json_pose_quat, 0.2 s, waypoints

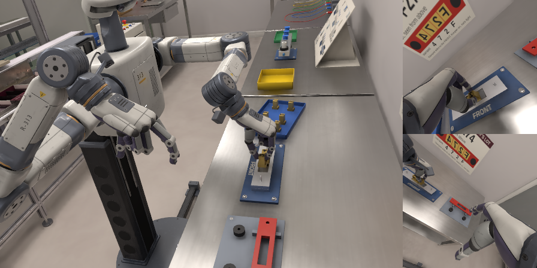R 335 -454 257, 0 0 -100, 100 0 0, 96, tips 15 -12 123, 24 105 124, 6 106 125, -10 40 66, -21 39 60. L 522 -176 68, 0 1 -100, -100 0 0, 5, tips 15 -32 124, 16 -58 125, 7 -45 63, -10 -43 56, -22 -42 51. Base. Camera 639 -942 612, -30 81 -51, 95 27 -14
{"right": {"position": [0.335, -0.454, 0.257], "rotation": [0.000, -0.707, -0.707, 0.000], "gripper": 0.096, "thumb": [0.015, -0.012, 0.123], "index": [0.024, 0.105, 0.124], "middle": [0.006, 0.106, 0.125], "ring": [-0.010, 0.040, 0.066], "little": [-0.021, 0.039, 0.060]}, "left": {"position": [0.522, -0.176, 0.068], "rotation": [0.003, -0.705, 0.709, 0.004], "gripper": 0.005, "thumb": [0.015, -0.032, 0.124], "index": [0.016, -0.058, 0.125], "middle": [0.007, -0.045, 0.063], "ring": [-0.010, -0.043, 0.056], "little": [-0.022, -0.042, 0.051]}, "base": [0.000, 0.000, 0.000]}

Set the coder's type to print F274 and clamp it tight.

{"left": {"position": [0.524, -0.173, 0.067], "rotation": [0.008, -0.712, 0.703, 0.001], "gripper": 0.000, "thumb": [0.016, -0.044, 0.120], "index": [0.018, -0.046, 0.121], "ring": [-0.011, -0.043, 0.055], "little": [-0.021, -0.042, 0.051]}}
